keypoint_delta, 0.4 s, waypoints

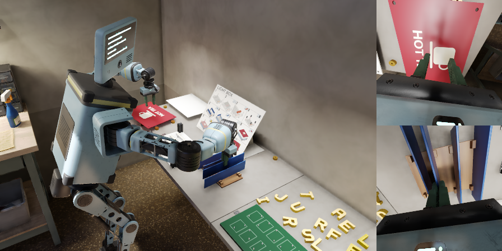R 190 902 1141, 0 100 0, -55 0 84, 3. L -247 853 1703, 0 100 0, -85 0 -53, 41. Base. Camera 1842, 0 51 86, 100 -1 0

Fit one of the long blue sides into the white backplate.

R455414580503501510497501492 L500500500500500500500500500 B500500500
